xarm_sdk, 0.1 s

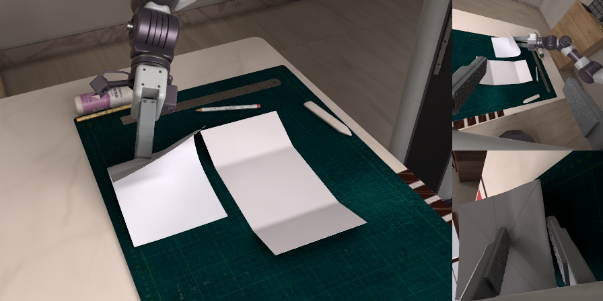R 585 -479 52, 81 24 -53, -42 -40 -82, 48. L 492 10 388, 12 -91 -40, -92 -25 30, 104. Camera 1102 -154 583, -71 -26 -65, -33 94 -1
right.set_servo_cartesian([585.1, -479.3, 51.7, -123.0, -12.9, -65.4])
right.set_gripper_position(388)
left.set_servo_cartesian([492.0, 9.5, 388.0, 143.1, -60.2, -41.5])
left.set_gripper_position(850)

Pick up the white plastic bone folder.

right.set_servo_cartesian([584.7, -477.7, 59.2, -123.0, -12.9, -65.3])
right.set_gripper_position(475)
left.set_servo_cartesian([491.7, 9.6, 388.0, 143.1, -60.3, -41.5])
